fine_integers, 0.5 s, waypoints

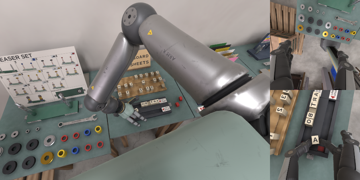R 389 -138 858, 6 -51 -86, -99 -15 1, 16, tips 0 -16 145, 23 78 145, 0 18 147, -23 78 145. L 347 445 1176, 0 0 -100, 0 -100 0, 126, tips 0 76 145, 23 -74 147, 0 -74 147, -23 -74 147. Base. Head -23 56. Camera 119 -25 1509, 51 -22 -83, -39 -92 0
38896,-13773,85848,20653,-17756,5587,1636,0,-1613,14480,2303,7800,14546,0,1794,14657,-2303,7803,14527,34703,44458,117646,31391,-30,-47,12610,0,7573,14486,2303,-7409,14653,0,-7409,14652,-2303,-7409,14653,0,0,0,-4025,9777

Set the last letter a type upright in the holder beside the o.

38896,-13773,86848,20670,-17734,5561,4581,0,-3178,14481,2303,9968,13224,0,2932,14634,-2303,9994,13141,34737,44397,117693,31396,-39,-32,12610,0,7573,14486,2303,-7409,14653,0,-7410,14653,-2303,-7410,14652,5,37,6,-3997,9769
